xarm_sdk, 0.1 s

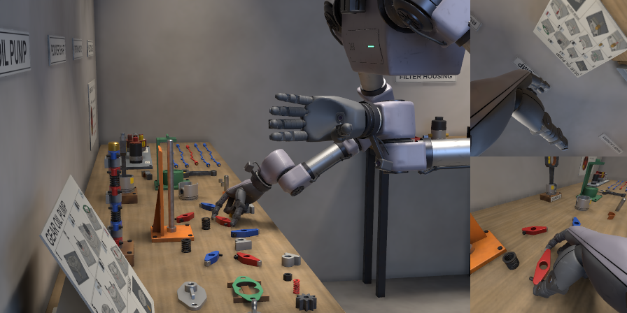R 316 -461 13, 48 26 -84, 41 -91 -5, 51, tips 14 2 125, 24 90 126, 5 45 63, -12 42 56, -28 39 52. L 294 366 372, 49 86 12, -87 49 6, 96, tips 15 12 123, 26 -105 124, 5 -106 125, -16 -106 122, -40 -102 103. Base. Camera 577 1405 504, -15 -98 -16, -99 15 0
right.set_servo_cartesian([316.3, -461.4, 13.0, -176.5, -33.0, 22.4])
right.set_gripper_position(448)
right.move_thumb(14.3, 1.8, 124.7)
right.move_index(24.4, 90.3, 125.9)
right.move_middle(5.0, 44.7, 62.7)
right.move_ring(-11.7, 42.4, 56.0)
right.move_little(-27.6, 39.3, 51.5)
left.set_servo_cartesian([293.9, 365.8, 372.5, 27.9, 82.1, 88.5])
left.set_gripper_position(850)
left.move_thumb(15.0, 12.0, 123.1)
left.move_index(25.9, -105.4, 124.4)
left.move_middle(5.0, -106.2, 125.3)
left.move_ring(-16.1, -106.4, 121.7)
left.move_little(-39.7, -102.0, 103.2)
base.move(0.0, 0.0, 0.0)

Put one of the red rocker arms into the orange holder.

right.set_servo_cartesian([316.3, -461.4, 34.0, -176.5, -33.0, 22.3])
right.set_gripper_position(316)
right.move_thumb(16.3, 18.4, 124.8)
right.move_index(23.5, 73.6, 125.3)
right.move_middle(5.0, 44.8, 62.7)
right.move_ring(-11.6, 42.4, 55.9)
right.move_little(-27.1, 38.6, 52.1)
left.set_servo_cartesian([293.9, 365.7, 372.4, 27.9, 82.1, 88.6])
